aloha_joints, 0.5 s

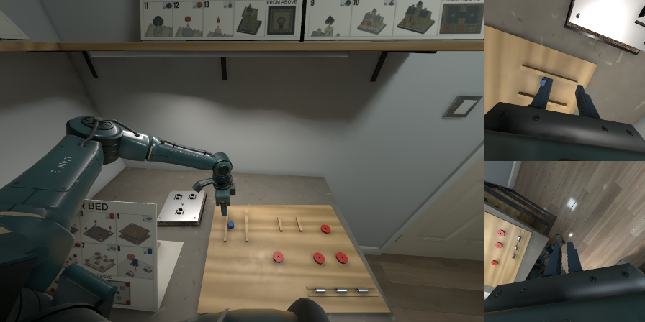R joints 102 102 -86 120 -85 105 -132, 286 -467 280, 0 -1 -100, -50 -87 1, 12. L joints 94 41 -121 93 92 -62 -15, 477 230 78, -1 1 -100, 91 42 -1, 45. Torso joints 445. Base. Camera 112 29 590, 77 27 -58, 33 -94 0
[1.644, 0.717, -2.112, 1.622, 1.608, -1.088, -0.258, 0.41, 1.775, 1.785, -1.508, 2.090, -1.484, 1.824, -2.303, 0.11, 0.445, 0.000, 0.000, 0.000]

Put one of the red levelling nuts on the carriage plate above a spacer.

[1.605, 0.401, -2.052, 1.513, 1.636, -1.114, 0.000, 0.41, 1.777, 1.785, -1.506, 2.089, -1.483, 1.826, -2.303, 0.11, 0.445, 0.000, 0.000, 0.000]
